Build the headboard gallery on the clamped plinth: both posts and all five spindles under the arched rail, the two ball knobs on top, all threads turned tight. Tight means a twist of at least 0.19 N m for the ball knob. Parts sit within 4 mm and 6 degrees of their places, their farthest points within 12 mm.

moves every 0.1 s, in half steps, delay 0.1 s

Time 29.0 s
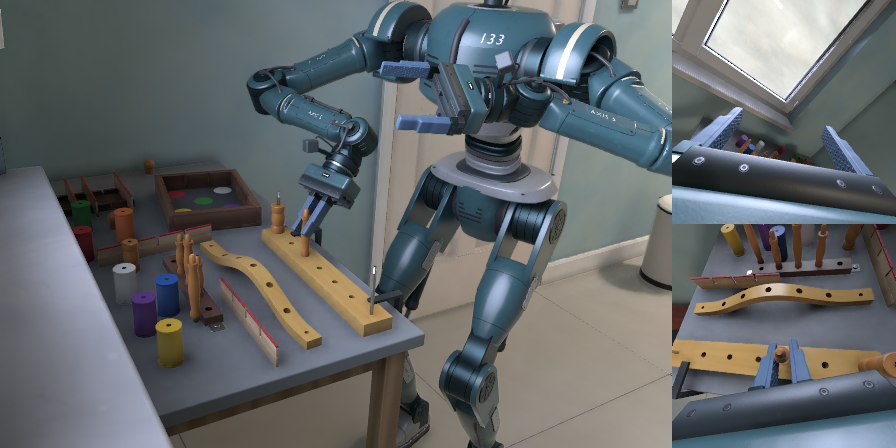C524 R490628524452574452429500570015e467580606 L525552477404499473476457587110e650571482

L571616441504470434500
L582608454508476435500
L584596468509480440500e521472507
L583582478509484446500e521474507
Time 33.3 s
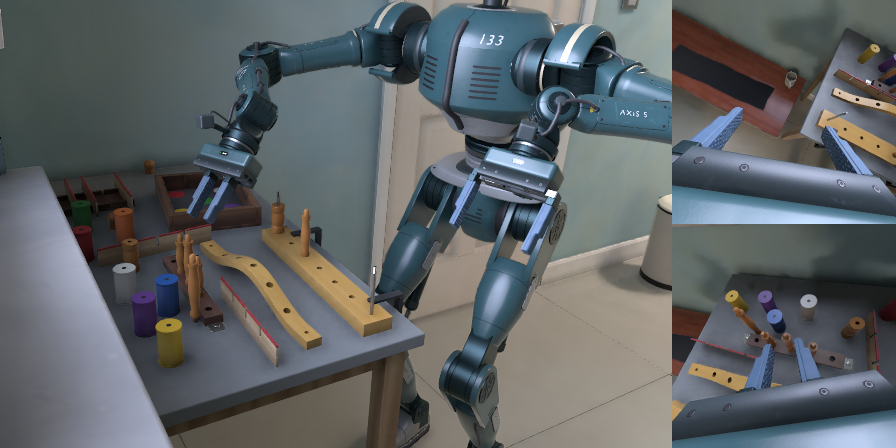C524 R446613502462572442417501556029e462567609 L563596461457576452425500567110e661558486

R498514493
hold
hold
hold
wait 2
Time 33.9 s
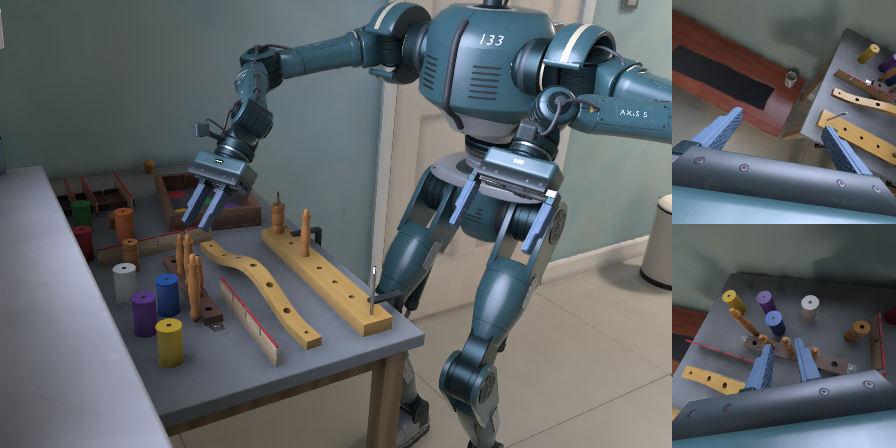C524 R445616501462572442417500555029e463568607 L563596461457576452426500567110e661558486

hold
R497510497
R492522491
R489536482
R486546477
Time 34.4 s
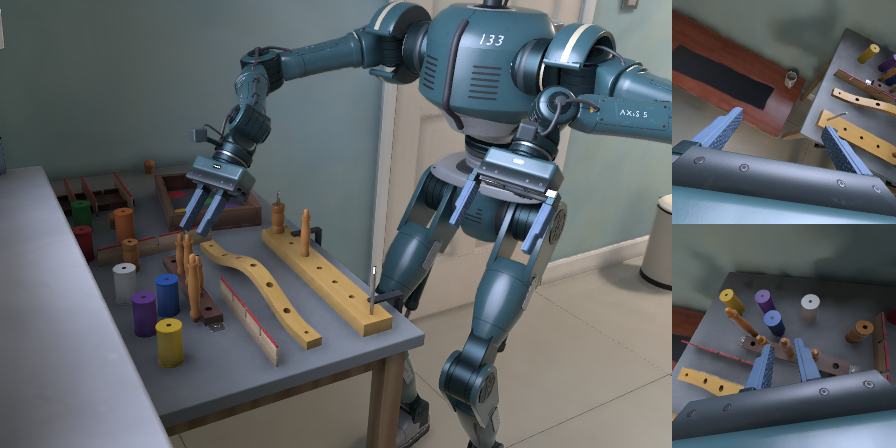C524 R444619500462572442417500555029e463569606 L563596461457576452426500567110e661558486

R485546481
R488536486
R493526489
R496518492
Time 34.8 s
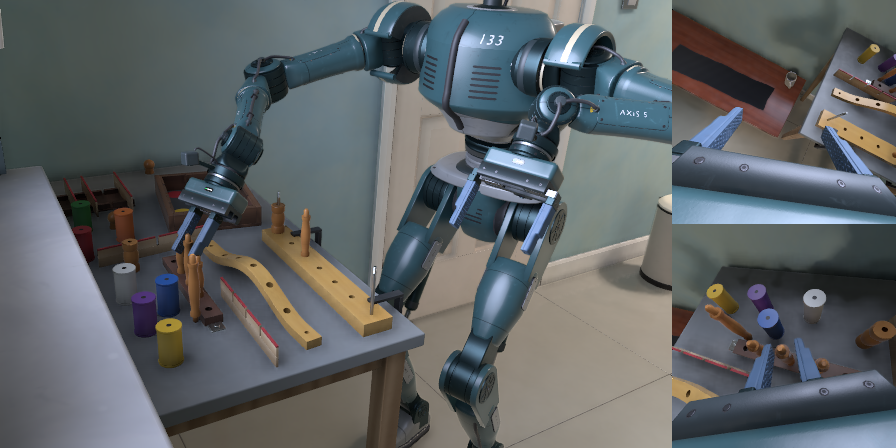C524 R441628496462572442417501555029e466573601 L563596461457576452426500567110e661558486

R497510495
hold
hold
R500500500500500500471
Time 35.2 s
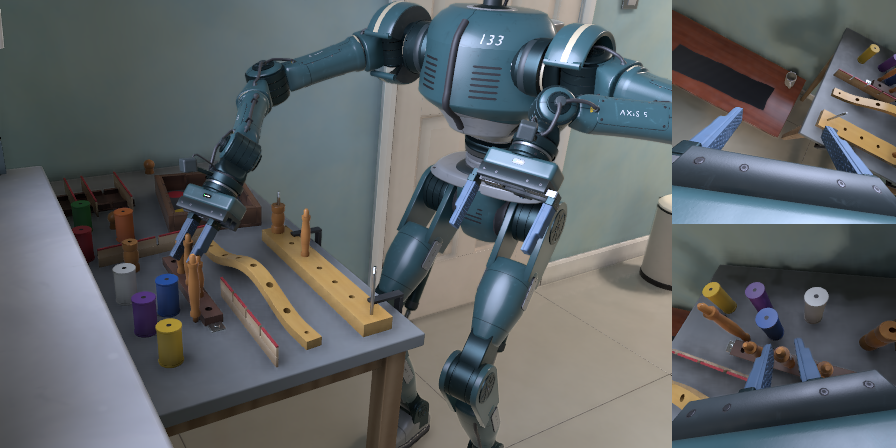C524 R441630495462572442417501555029e467574599 L563596461457576452426500567110e661558486

hold
hold
hold
hold
